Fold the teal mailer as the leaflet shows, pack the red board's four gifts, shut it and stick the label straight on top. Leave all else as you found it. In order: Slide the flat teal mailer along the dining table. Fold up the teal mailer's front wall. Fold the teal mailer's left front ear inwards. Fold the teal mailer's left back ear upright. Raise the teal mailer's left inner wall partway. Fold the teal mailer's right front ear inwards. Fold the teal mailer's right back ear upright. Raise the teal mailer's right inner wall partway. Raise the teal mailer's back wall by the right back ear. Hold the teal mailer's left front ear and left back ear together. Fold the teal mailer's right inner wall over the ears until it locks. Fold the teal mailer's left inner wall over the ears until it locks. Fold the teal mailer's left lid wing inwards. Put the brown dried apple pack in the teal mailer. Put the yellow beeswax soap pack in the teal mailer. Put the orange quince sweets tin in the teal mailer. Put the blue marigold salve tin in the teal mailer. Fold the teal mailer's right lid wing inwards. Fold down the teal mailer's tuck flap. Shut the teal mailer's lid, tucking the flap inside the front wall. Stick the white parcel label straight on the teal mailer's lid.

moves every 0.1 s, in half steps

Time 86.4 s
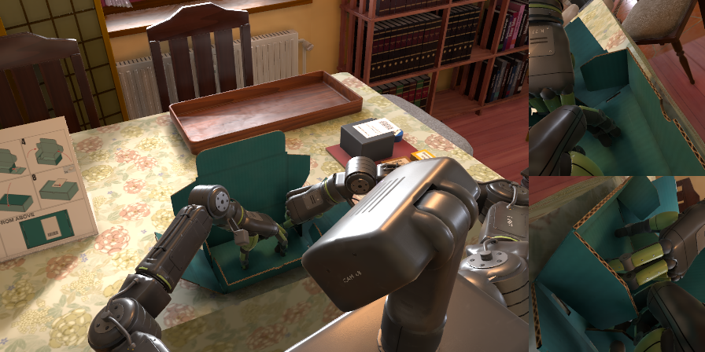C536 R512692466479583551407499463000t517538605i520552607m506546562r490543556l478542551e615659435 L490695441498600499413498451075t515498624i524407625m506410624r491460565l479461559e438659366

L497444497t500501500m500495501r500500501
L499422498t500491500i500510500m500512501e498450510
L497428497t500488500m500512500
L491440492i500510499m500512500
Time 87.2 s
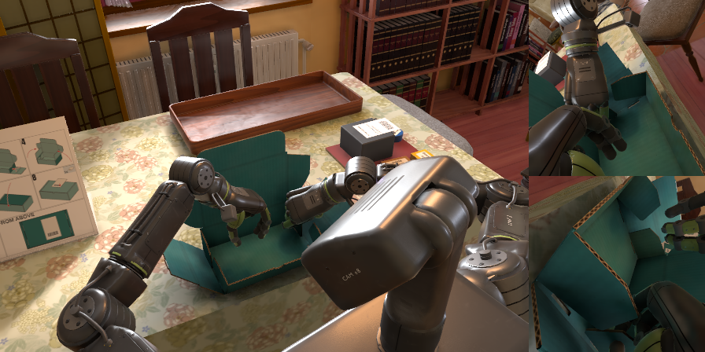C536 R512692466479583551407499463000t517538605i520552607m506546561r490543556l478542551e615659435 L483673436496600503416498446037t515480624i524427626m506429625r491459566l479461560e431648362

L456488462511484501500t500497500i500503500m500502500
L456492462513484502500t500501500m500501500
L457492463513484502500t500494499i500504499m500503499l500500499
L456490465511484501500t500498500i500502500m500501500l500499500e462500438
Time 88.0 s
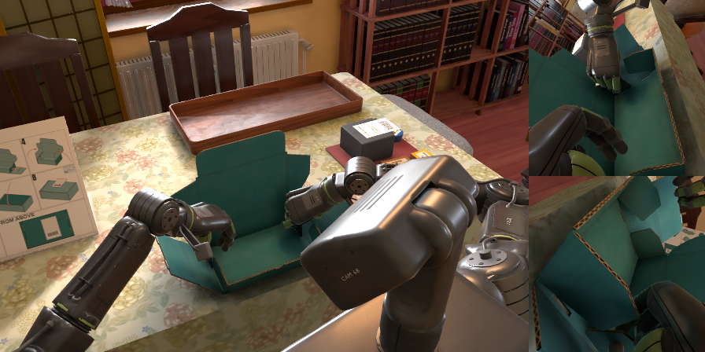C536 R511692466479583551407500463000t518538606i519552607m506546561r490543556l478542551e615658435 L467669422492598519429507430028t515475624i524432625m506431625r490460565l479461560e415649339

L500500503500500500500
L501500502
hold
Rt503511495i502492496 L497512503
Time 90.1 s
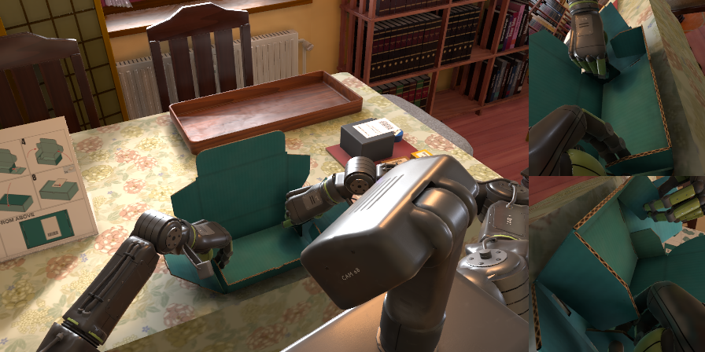C536 R511692466479583551407500463000t518538606i519552607m506546561r490543556l478542551e615658435 L465684426491598519429507430008t516466624i524443625m506442625r490460566l479461560e416657338

Lt499496500i500505500m500505500
Lt499496500i500505500m500505500
Lt500499500i500501500m500501500
Lt501494498i499502499m500502498r500500499l500500499
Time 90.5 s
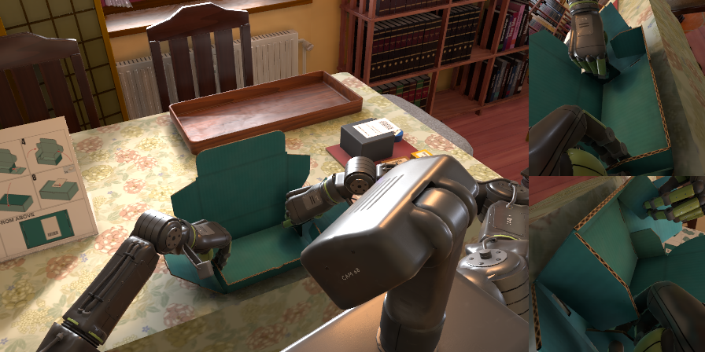C536 R511692466479583551407500463000t518538606i519552607m506546561r490543556l478542551e615658435 L465684426491598519429507430002t515463625i524448626m506446626r490460566l479461560e416657338

Lt502488496i499503498m500505497r500500497l501500497
Lt502486495i499505498m499506497
Li499504498m499507497r500500497
Li499505498m499508496r500500497l501500497
hold
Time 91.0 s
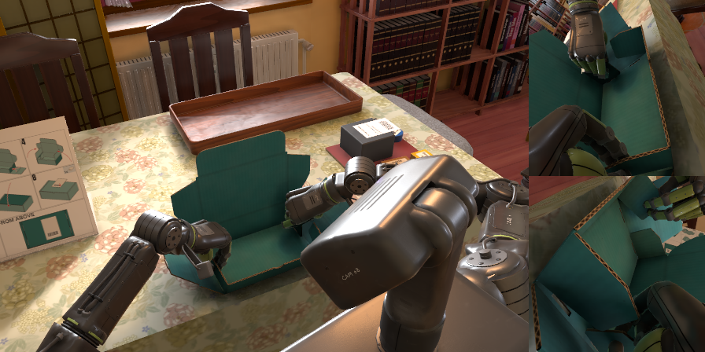C536 R511692466479583551407500463000t518538606i519552607m506546561r490543556l478542551e615658435 L465684426491598519429507430000t515461624i523449624m506445625r490460562l479461556e416657338

Lr500500497
Lr500500497l500500498
hold
Lr500499497l500500498
hold
L498502504496500495500
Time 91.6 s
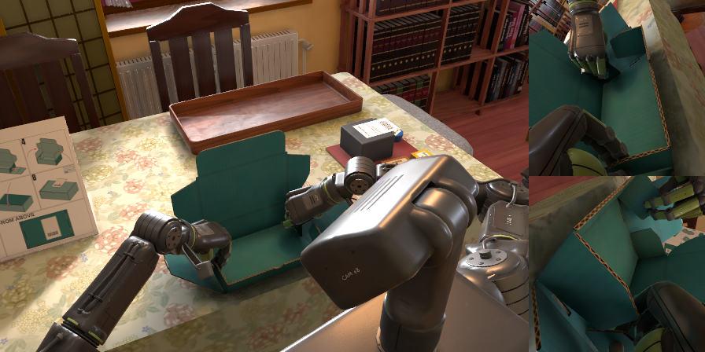C536 R511692466479583551407500463000t518538606i519552607m506546561r490543556l478542551e615658435 L465684426492598518429507430000t515461624i524449624m506446625r490459557l479461553e416657338

L493510517487502488500r500499499l500499499
L488516526479502479500
L490518525476502476500
L490516519476502476500r499499499l500499499
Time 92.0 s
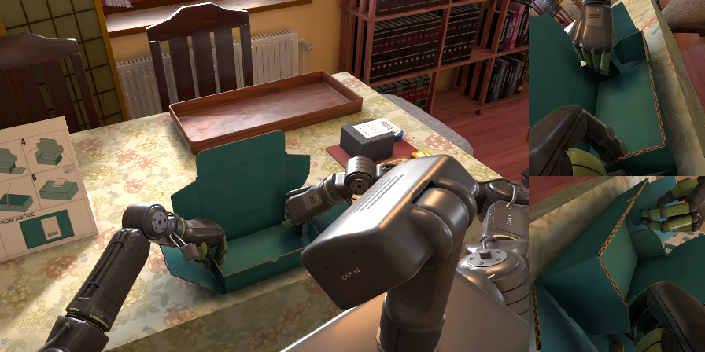C536 R511692466479583551407500463000t518538606i519552607m506546561r490543556l478542551e615658435 L463687430507600503429507430000t515461624i524449624m506445625r490458557l478460552e419658344

L490514516476502479500
L493518514480502480500
L497526508
Rt502511494i501493496 L500528503
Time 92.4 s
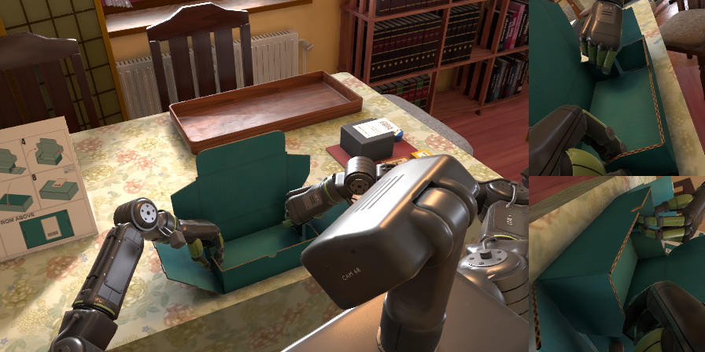C536 R512692466479583551407500463000t518538606i519552607m506546561r490543556l478542551e615658435 L463690432519598492429508431000t515461624i524449624m506445625r489458556l478459551e423660349

L507526502e500504500
L511528504496500501500
L508536503
L507540502
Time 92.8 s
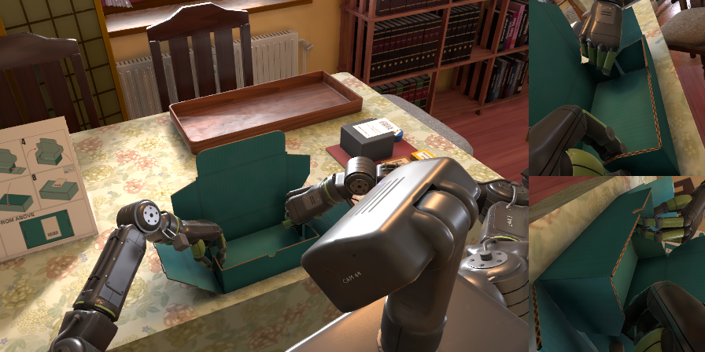C536 R512692466479583551407500463000t518538606i519552607m506546561r490543556l478542551e615659435 L464690432518598495429510430000t514461624i523450624m506444626r490459554l478459551e423660349

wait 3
Rt502510495i501494497
Rt501504498i501497499 L503538500
Rt500499500i500501500m500500501
Rt500497500i500503500m500500501
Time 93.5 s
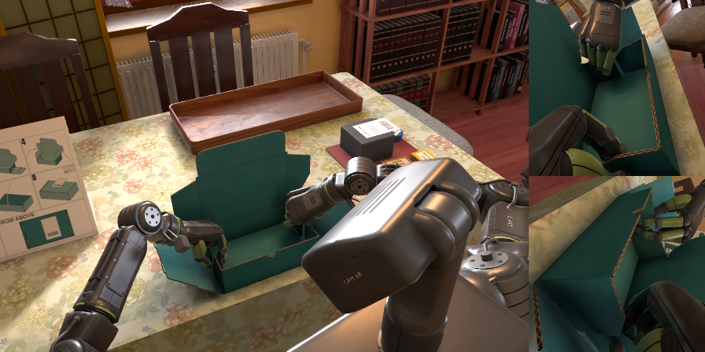C536 R512693466479583551407500463000t518538606i519552608m506546561r490543556l478542551e615659435 L464690432518598496429510431000t514461624i523450624m506445625r490459553l478459551e423660349

Rt500494502i499505500m500500501
Rt500488500i498513500m500500504r500498504l501498502
Rt500489500m500498506l500499503
Rt500493500m500498509r500498507l501498506
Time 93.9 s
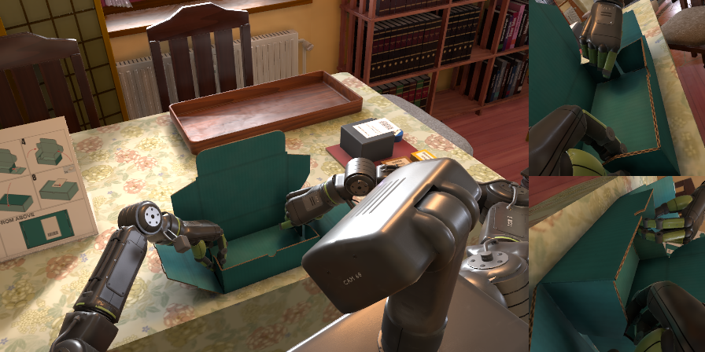C536 R512693465479583551407500463009t517529607i518561607m506546561r490542557l478541552e615659435 L464690432518598496429510431000t514461624i523450624m506445625r490459553l478459551e423660349

R500510506t500498500m500498512r500499505
Rm500499512r500499504l500500502
Rt500502499m500501517r500500502l500500502
Rm499502516r500500502
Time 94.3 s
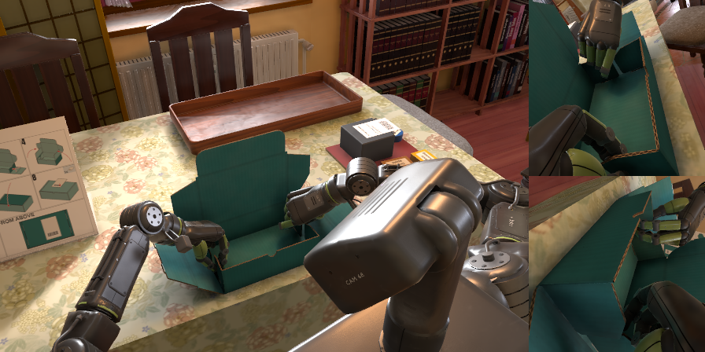C536 R512692465479583551407499462014t517526607i517566607m507542568r490540564l478540557e615659435 L465691432518598495428509431000t513461624i523451624m506445625r490458555l478459551e424660350

R499514508t499497500i499505500m499503516r500500502l501499503
R504486505t498488502i498513501m499503514l500500501
R509448498m499503512r500500501l500500501
R515418492494500500500i499508501m500503508
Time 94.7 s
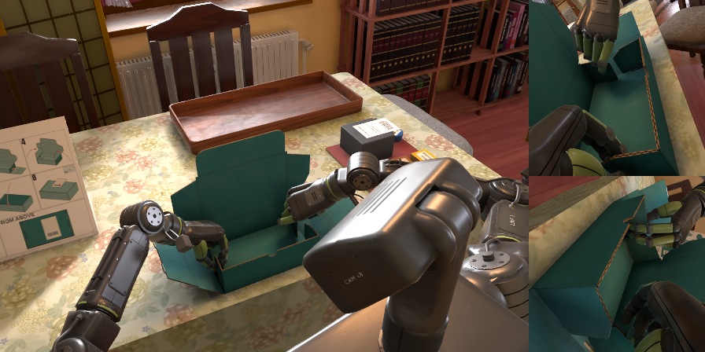C536 R513687464479584551407500463028t516517608i516577608m506545584r490540566l478539559e615657436 L465691433518598495428509431000t513461624i523451624m506445625r490458555l478459550e423660349

R525408489491500502500m500499497e521458497
R536420498484502506500m500498493
R543436507473504508500m500497491
R551452516467504511500m500499494
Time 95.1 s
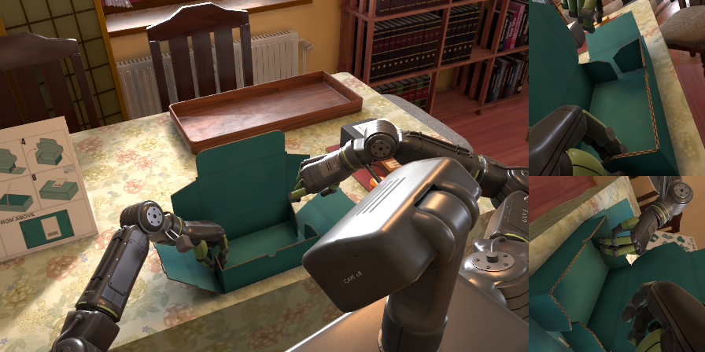C536 R519671462477587543407493464032t516515608i516579609m506544580r490540566l478539559e621649434 L465691433518598495428509431000t513461624i523451624m506445625r490458555l478459550e423660349

R557462522465504512500m500500495
R562476528465504512500
R563492532467504513500
R563506535467506513500
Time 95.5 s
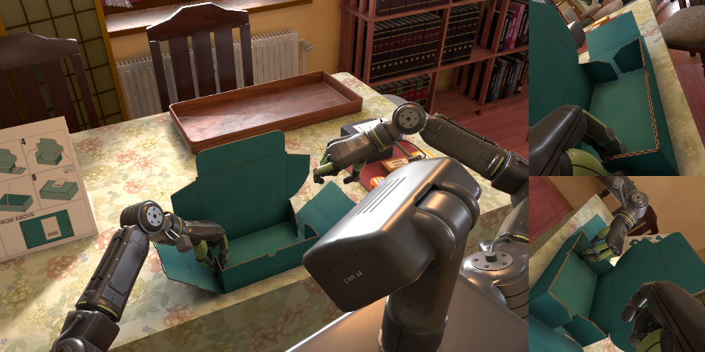C536 R534663467468593519408474472032t516515608i516579609m506544574r490540566l478539559e629648429 L465691433517598495428509431000t513461624i523451624m506445625r490458555l478459550e423660349

R561516537465506512500
R561520537467504511500
R561520537468504512500
R538512525478502509500
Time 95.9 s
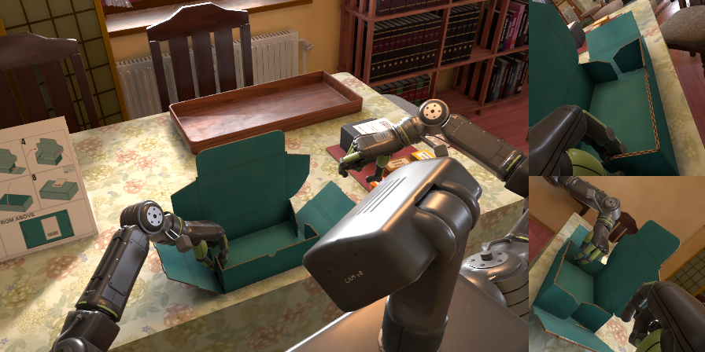C536 R548667473459591497410459484032t516515608i516579609m506544574r490540566l478539559e632648425 L465691433517598495428509431000t513461624i523451624m506445625r490458555l478459550e423660349

R512506511
hold
hold
hold
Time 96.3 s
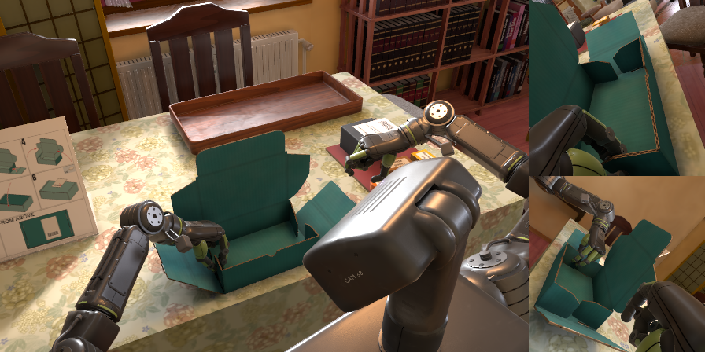C536 R550667474458590494411457485032t516515608i516579609m506544574r490540566l478539559e632648425 L465691433517598495428509431000t513461624i523451624m506445625r490458555l478459550e423660349

hold
R495502504499500498500
R494504508
R494504508
hold
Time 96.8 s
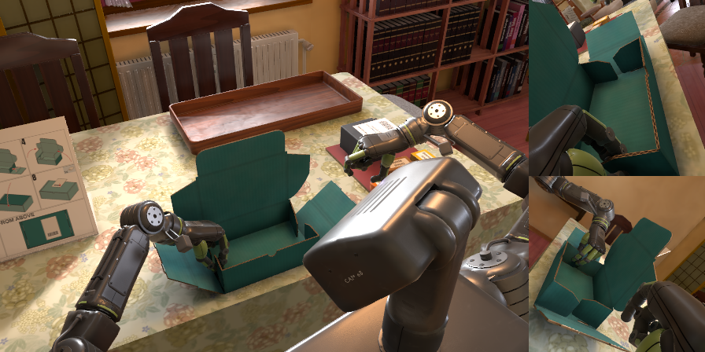C536 R550668475458591494411458485032t516515608i516579609m506544574r490540566l478539559e631649426 L465691433517598495428509431000t513462624i523451624m506445625r490458555l478459550e423660349

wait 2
Rt501498503i500503504m500500503
Rt502492511i501511513m500502520
Rt501483515i502520515m499522541
Rt498478512i507519511m500547547
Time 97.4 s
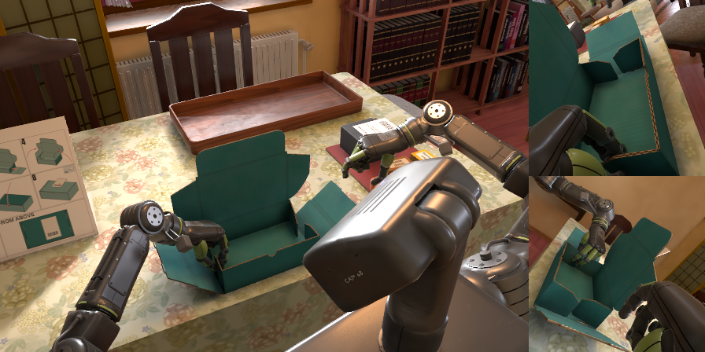C536 R550668475458591494411458485047t517507619i516591621m505546595r490540566l478539559e631649426 L465691433517598495428509431000t513461624i523451624m506445625r490458555l478459550e423660349

Rt499482505i507513503m501559531
Rt499489500i506505500m502542511
Ri502502499m501522500
hold
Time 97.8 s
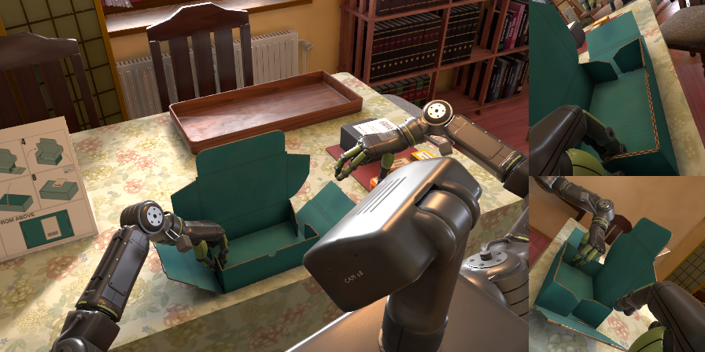C536 R550668475458591494411458485096t516488623i523602626m506603626r490540566l478539559e631649426 L465691433517598495428509431000t513461624i523451624m506445625r490458555l478459550e423660349

hold
hold
R503514500498500501500t499508502i501498500m500496500
R510528499498500504500t499516502i501491500m500488500
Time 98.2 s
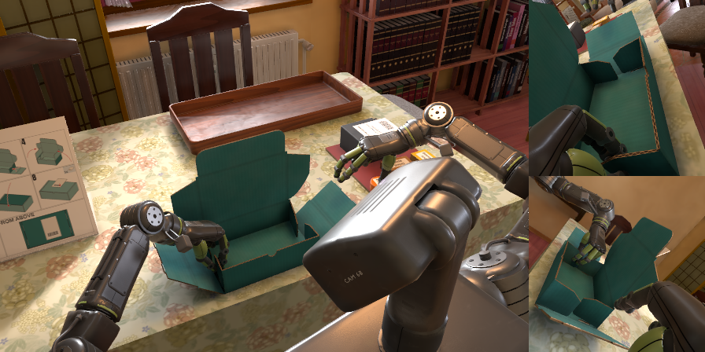C536 R550669475458590493411457486096t515489623i523600626m506605625r490540566l478539559e632649425 L465691433518598495428509431000t513461624i523451624m506445625r490458555l478459550e423660349

R514534501500500506500t499515501
R514532501500500506500t500511500m500489500
R513532499498500507500t500508499i500494499m500488500
R513532499t500511500i500491500m500488500
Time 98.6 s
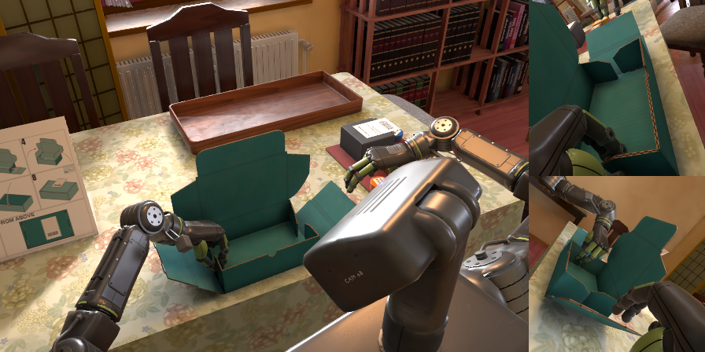C536 R554677474453588493413452486067t515507624i524589626m506588626r490540566l478539559e635649422 L465691433517598495428509431000t513461624i523451624m506445625r490458555l478459550e423660349

R511534501498500504500t500505500i500490500m500488500
R506534500498500507500t500504500i500491500m500495500
R499534498498500507500t500503500i500496500m500496500
R496536498498500504500i500497500
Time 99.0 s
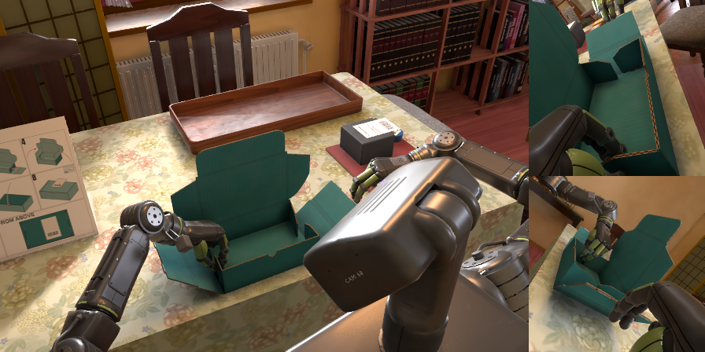C536 R555684473449585492416448486051t515513625i524580626m506580626r490540566l478539559e636649421 L465691433517598495428509431000t513461624i523451624m506445625r490458555l478459550e423660349

R492536499498500504500t500501500m500497500
R485530498500498506500t501506499i500495499m500496499r500500498l501500499
R470506490498498507500t500501500i500500499m500500499r500500501l501500500e497500503
R454478484498500507500i500501500m500502500r500500501
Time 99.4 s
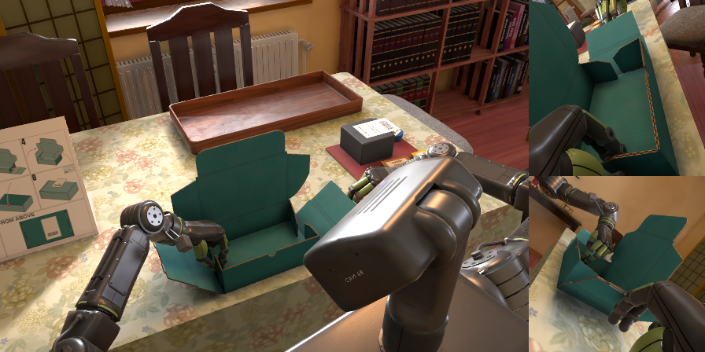C536 R551687471445583491418444486045t515517624i524577625m506577625r490540566l479539559e636651422 L465691433517598495428509431000t513462624i523451624m506445625r490458555l478459550e423660349

R447460485498494504500r500500501
R447456485498488501500t500499500
R444456485500486500500
R444460485500486500500
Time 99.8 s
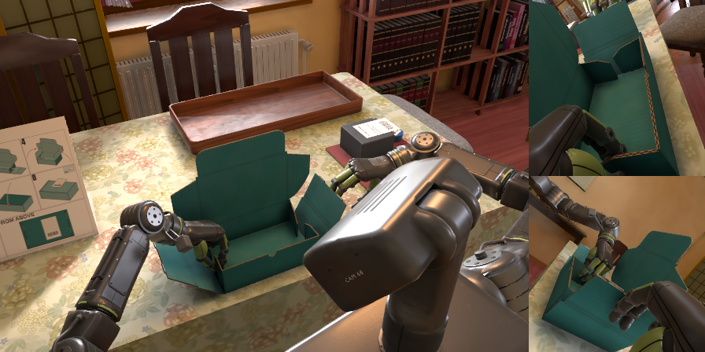C536 R540678467444582486421443480049t515515624i524579626m506579625r490540566l479539559e632653425 L465691433517598495428509431000t513461624i523451624m506445625r490458555l478459550e423660349

R446470484500484500500
R447476485500484500500
R446482484500486500500
R446488484500486500500
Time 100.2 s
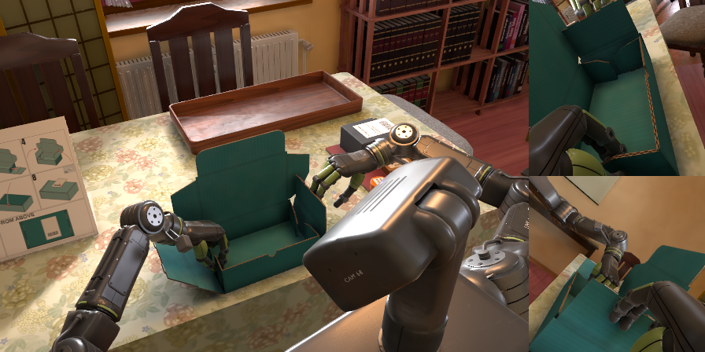C536 R530673464446582481423443472049t515515624i524579626m506579625r490540566l479539559e623656431 L465691433517598495428509431000t513461624i523451624m506445625r490458555l478459550e423660349

R446494481
R447496482e478500514
R453502483
R460508485
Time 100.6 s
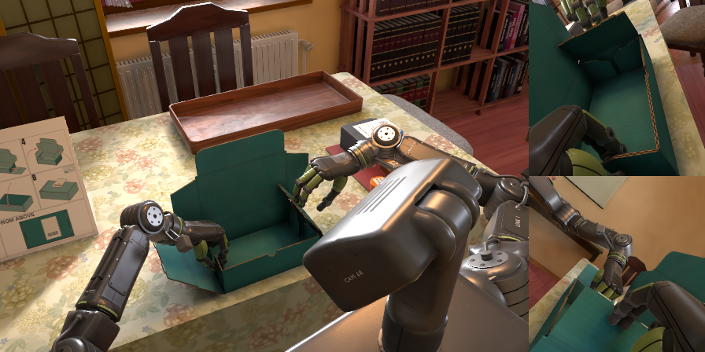C536 R519672459447582479424443469047t515515624i524576625m506579625r490540566l479539559e618657434 L465691433517598495428509431000t513462624i523451624m506445625r490458555l478459550e423660349

R464516486i500504500
R467524489
R471530491500500497500i500505500
R476534494502500496500 L496530498
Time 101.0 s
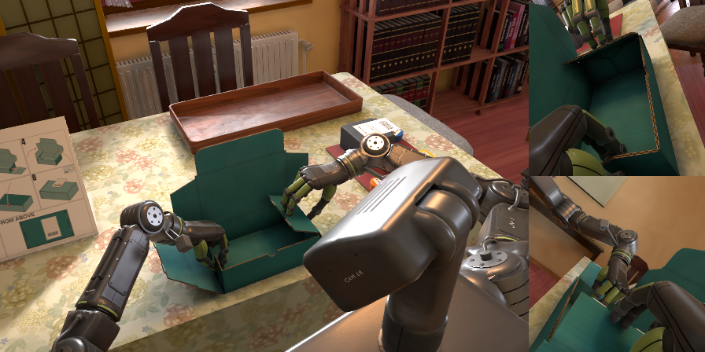C536 R513677457448582479424443469053t515513624i524580625m506581625r490540566l479539559e615660435 L465691433517598495428509431000t513462624i523451624m506445625r489458555l478459550e423660349

R480538496504500489500i500501500m500498500 L496516498
R485536498505500485500m500499500 L497500500
R490524498t501510499i500496500m500496499r500500499l500500499 L497496500
Rt501511499r500500497l500500498
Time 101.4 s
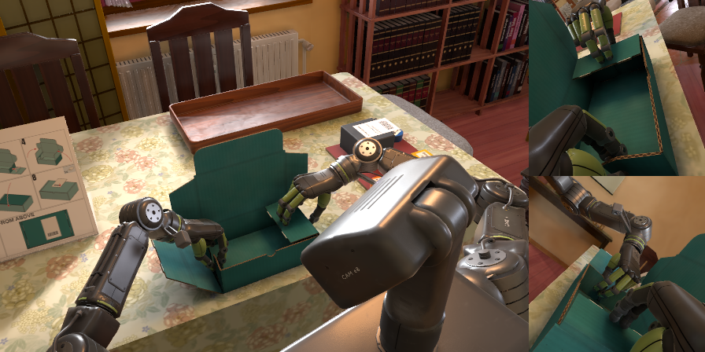C536 R511682457454587481420450467054t515511624i524579625m506580625r490540566l479539559e613660436 L465690433518598492428507431000t513462624i523451624m506445625r489458556l478459551e424660350

Rl500500497
R497502497500500500500t500509500r500500497
Rm500497500r500500497l500501498
Rr500501498l500501498
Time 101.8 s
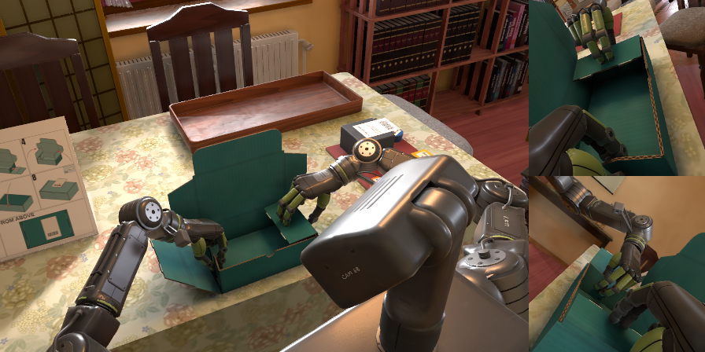C536 R511682457454587481420450467051t515513624i524578625m506579625r490540562l479540556e613660436 L465690433518598492428507431000t512462624i523451624m506445625r489458556l478459551e424659350

R497502497500500497500
R496508498507500486500
R494516502512502474500r500500501l500499501
R494516502512502471500t500506500i500498500
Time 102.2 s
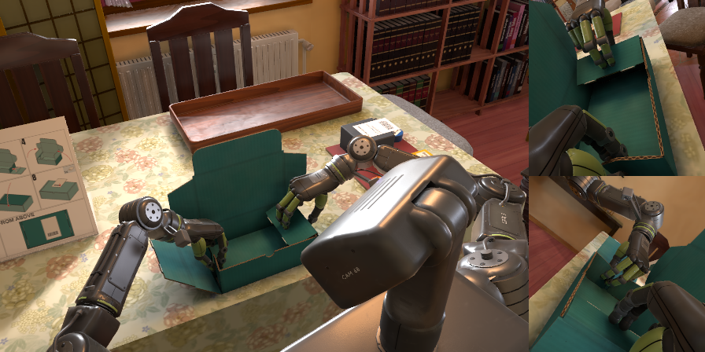C536 R511684457463592485415460466047t515516624i524577625m507578625r490541561l479540555e611658437 L465690433518598491428507431000t512462624i523451624m506445625r489458556l478459551e424659350

R498514501510502475500t500506500i500496500m500496500 L500500497
R502512499508500479500t500506500m500496500
R503510500508500482500t500506499i500496499m500496499
R503506500505500485500t500506499i500496499m500496499l501500501e492482507
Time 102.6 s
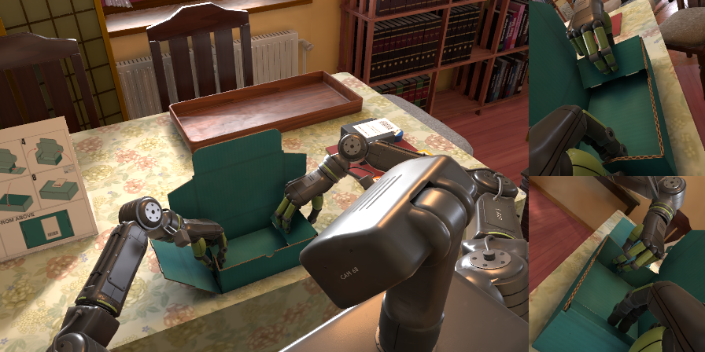C536 R512687458478597491410476464039t515520624i524574625m507574625r490541562l478539556e608655439 L465690433518598491428507431000t512462624i523451624m506445625r489458556l478459551e424659350

R504506502505500488500t500505499i500496499m500496499
R506504500506500489500m500497500
R506504500505500490500t500503500
R506504500502500493500t500503500i500498500m500498500 Lt505486495r500499500l500499500
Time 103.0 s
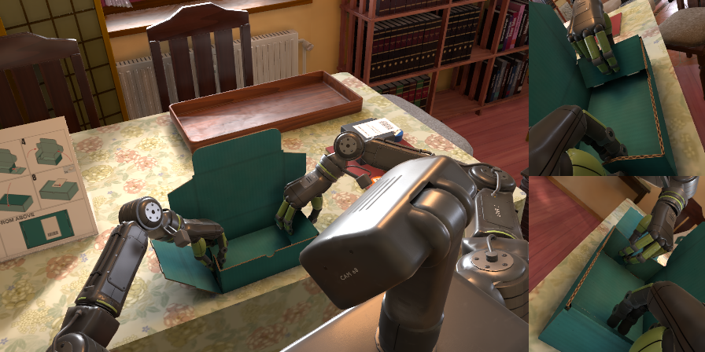C536 R513688458487599495408486463032t515524624i524571624m507572624r490541562l479539557e607653440 L465690433518598491428507431000t512462624i523451624m506445625r489458556l478459551e424659350

R507504502503500495500t500503500i500497500
R510504502m500497500
R510504502t500503500
R510504502i499496500m500496500
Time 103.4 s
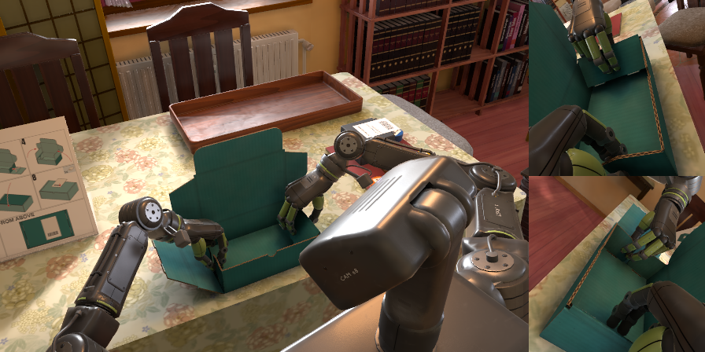C536 R514688459488599496408488463029t515527624i524570625m507571625r490541562l479539557e607652440 L465690432518598492428507431000t513462624i523451624m506445625r490457556l478458551e424659350

hold
R506504500t500503500
Rt500503499i500496499m500496499
Rt500504499i500496499
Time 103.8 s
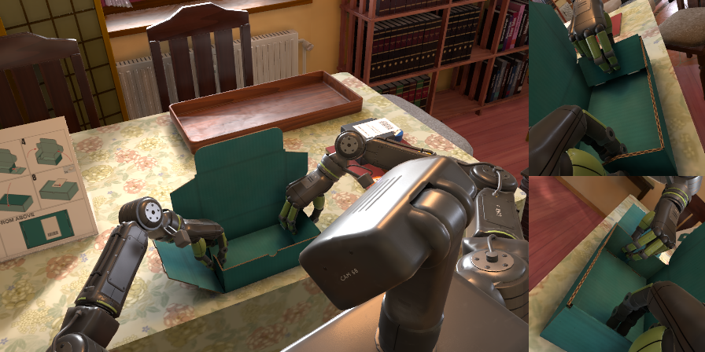C536 R514689459489599496408488463027t515527624i523569625m507570625r490541562l479539557e607652440 L465690432518598492428507431000t513462624i523451624m506445625r490457556l478458551e424659350

Ri500495499m499496499
hold
hold
hold
hold
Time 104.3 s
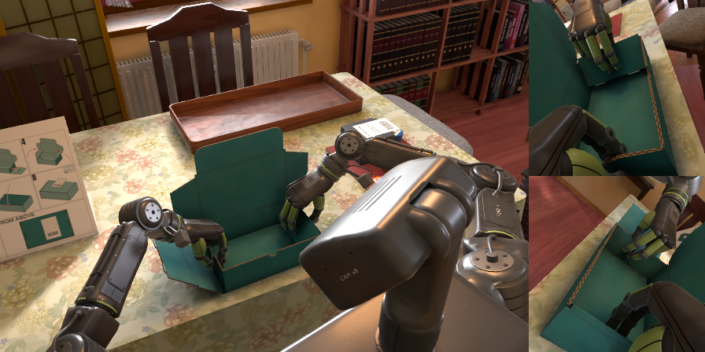C536 R515689459489599496408488462025t515528624i524567625m506568625r490541562l479539557e607652440 L465690432518598492428507431000t513462624i523451624m506445625r490457556l478458551e424659350

hold
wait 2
R507504502494500511500
R508504503489500521500
R508504503489500523500t500504499m500496499
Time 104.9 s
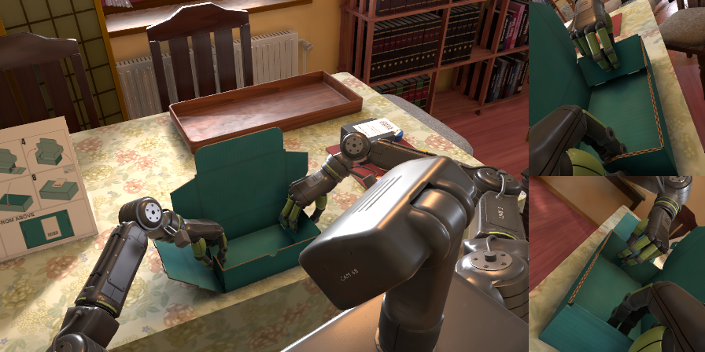C536 R515688459479598492410478463025t515527624i524567625m506568625r490541562l479539557e609654439 L465690432518598492428507431000t513462624i523450624m506445625r490457556l478458551e424659350

R510506502489500523500t500505499i499496499
R510506502487498525500t500507499i499495499m500496499l500500499
R508508503489498523500t500508499i499495499m500495499
R505508503492500515500t500509498i500494499r500500499
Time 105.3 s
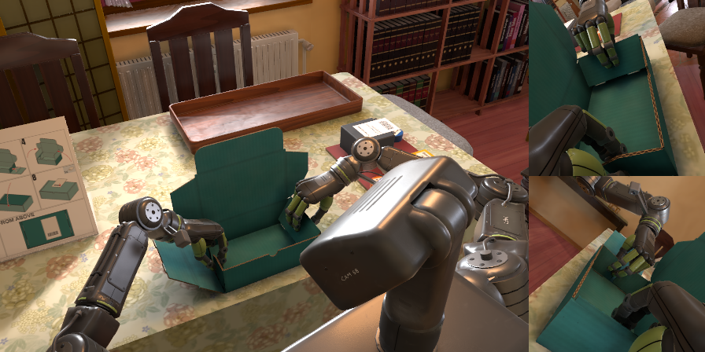C536 R515688459464592485416461464022t514529624i523566625m506566625r490541562l479539556e613658437 L465690432518598492428507431000t513462624i523450624m506445625r490457556l478458551e424659350

Rt500510498i500493499m500494499
Rt500511497i499492498m500493498l500501499
R502506499t500512497i499492498m500493498
Rt500513496m500492497
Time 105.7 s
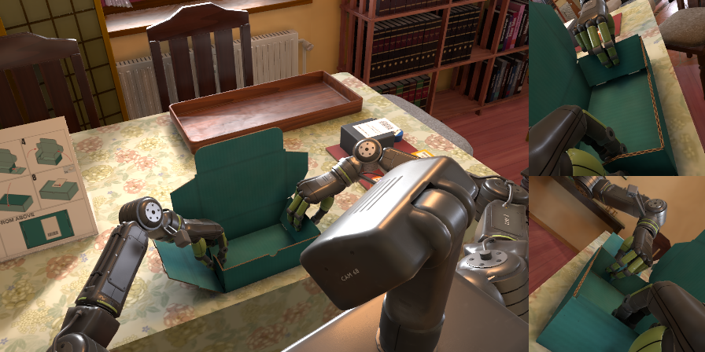C536 R516688459462591485416460464019t514530623i523564625m506564625r490542561l479540555e613659436 L465690432518598492428507431000t513462624i523450624m506445625r490457556l478458551e424659350

Rt501514496i499491498r500500499l500500499
Rt501516496m500492497
Rt501517495i499490497m500491497
hold
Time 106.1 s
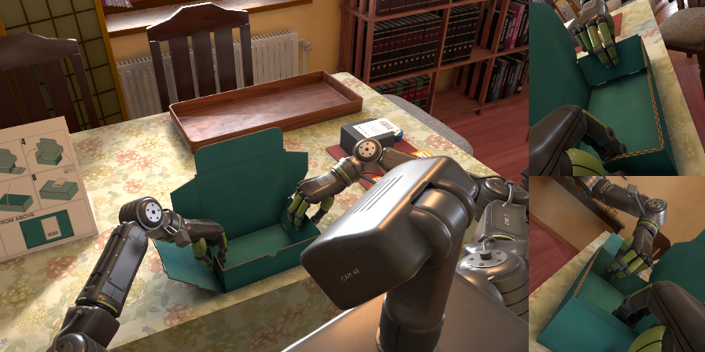C536 R516688459463591485416460464017t514531623i524563625m507564625r490542560l478540555e613659436 L465690433518598492428507431000t513462624i523450624m506445625r490457556l478458551e424659350

Rt501518494i499489496m499490496r500500499l500500499
Rt501519493i498489496
Rt502520493m499490495r500500498
R500508497499500498500t502521493i498488496m499489495
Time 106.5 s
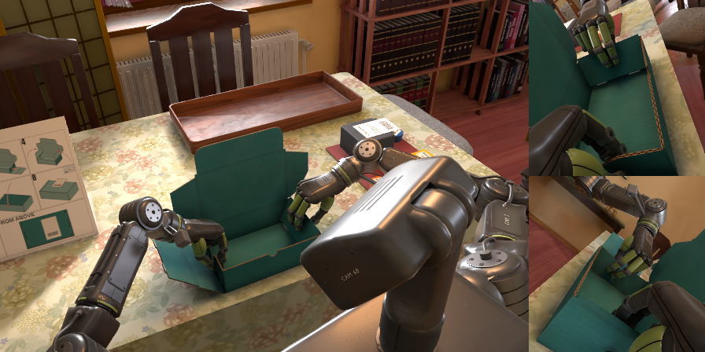C536 R516688459463592485416460464016t514532623i523563625m506563625r490543559l478540554e613659436 L465690433518598492428507431000t513462624i523450624m506445625r490457556l478458551e424659350

R499516498500500494500t502522492r500500498l501501499
R497526497504500489500t502519494i499489496m500490496r500500498l501501498
R497536497504500486500t501516495i499491497m500492497
R497542497502500487500t502514495i499494498m500494497r500500498l500501498
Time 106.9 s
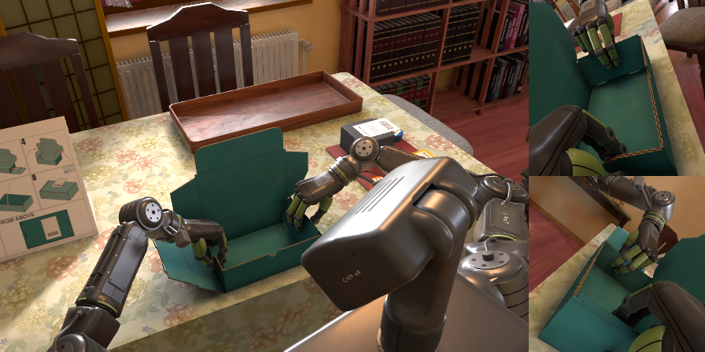C536 R516689459468594489414466462015t515532623i524562624m506562624r490544557l479541552e612658437 L465690432518598492428507431000t513461624i523450624m506445625r490457556l478458551e424659350

R500542497499500490500t502513496i499496499m500496498
R500542497t501511497
Rt501514496i499495498m499495498
Rt501516495i499493498m499494498
hold
Rt502518494m500493497
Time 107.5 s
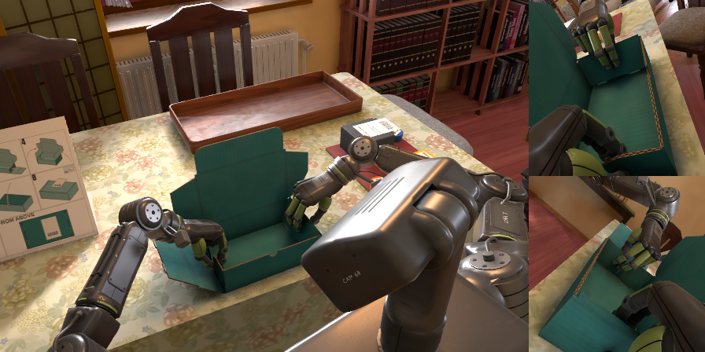C536 R515689459470595490413469462015t515532623i523562624m506562624r490544556l478542551e612657437 L465690432518598492428507430000t513461624i523450624m506445625r490457556l478458551e424659350

R500540497495502494500t502523492i498490497m500490497
R499532496500502484500t504531487i498486495m499487494
R496522495503500476500t504532486i498486495m499486494
R495514494505500472500t504532485i498485494m499486493
